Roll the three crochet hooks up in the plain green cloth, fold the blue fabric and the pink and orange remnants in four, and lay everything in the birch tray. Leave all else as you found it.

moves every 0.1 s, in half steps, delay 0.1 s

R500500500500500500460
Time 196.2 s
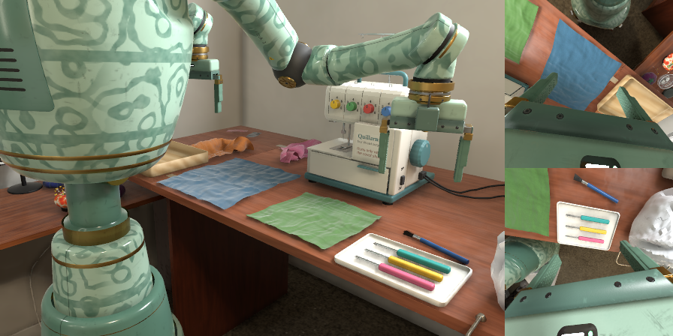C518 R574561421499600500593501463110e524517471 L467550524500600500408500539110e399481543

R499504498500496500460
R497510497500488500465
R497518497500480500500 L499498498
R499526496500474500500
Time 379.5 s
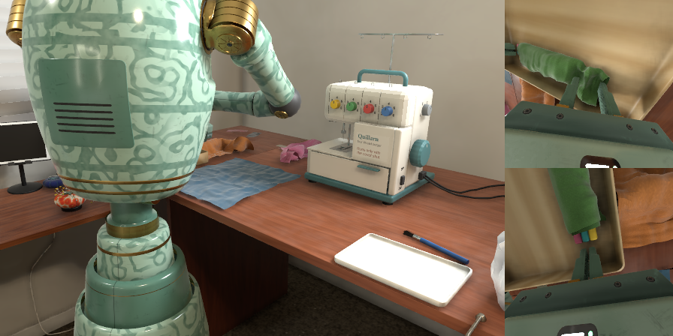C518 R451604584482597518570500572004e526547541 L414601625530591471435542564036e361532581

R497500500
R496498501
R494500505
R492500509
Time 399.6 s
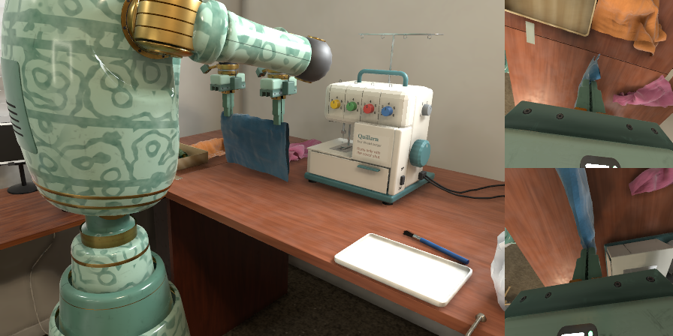C518 R519567544500600499567500575002e533516473 L483566578500600501567499574002e416512606

R467536465 L465536465
R467536465 L465534465
R466534466502500499500 L467534465500500497500
R466534466505500496500 L467534465502500496500
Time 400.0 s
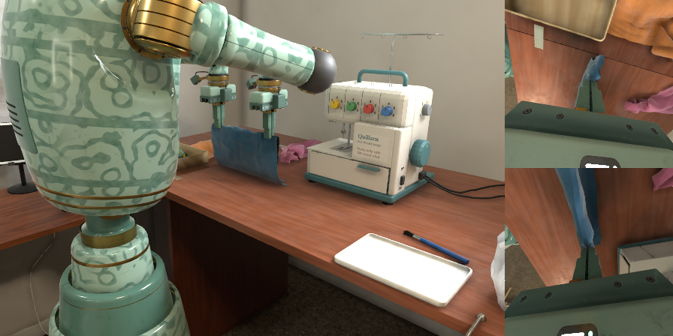C518 R512574537500600500567500575002e535521467 L476574571501600501567498574002e412516606

R466534466506500495500e501532473 L467534465506500495500
R469534466506500495500e498534473 L467534468508500494500
R467536468506500495500 L467534468508500494500
R468538469506500492500 L470536468508500494500
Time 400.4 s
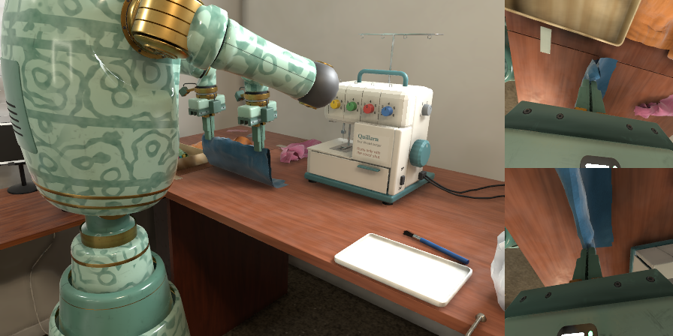C518 R504582530504600505567493574002e535528461 L469581564506600506567492574002e409521605

R470540471506500492500 L471538469508500494500
R474540472508500491500 L473540471508500491500
R474544472509500492500 L473542471508500491500e484542485
R474544472509500492500 L474544472508500491500
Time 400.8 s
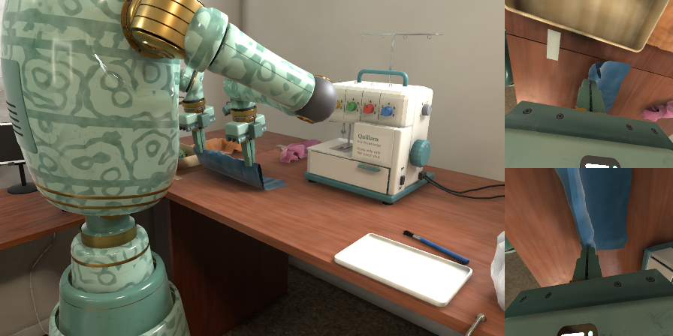C518 R498591524511599511566485573002e533535457 L463590558512599512566484573002e407528603

R476546475508500491500 L476546475509500492500
R479548478506500492500 L479548478509500492500
R482550481506498495500 L482548481508500494500
R487540485506498495500 L486540486505500496500
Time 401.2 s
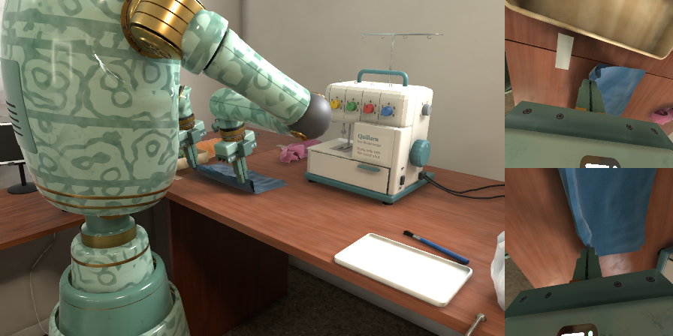C518 R494601519516597516565478573002e530542452 L459601553517597518565475572002e404537599

R491528489505500496500 L489528491503500497500
R496514495
L499504498
hold
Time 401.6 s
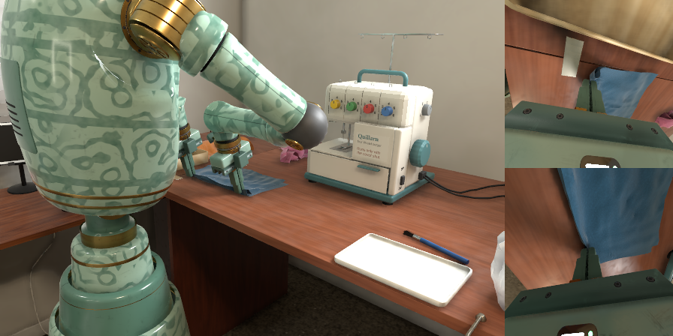C518 R493605518518597518565475572002e528545450 L458605552518596519564474572002e403539597

hold
R499498498500500500528 L500498500500500500528
hold
hold
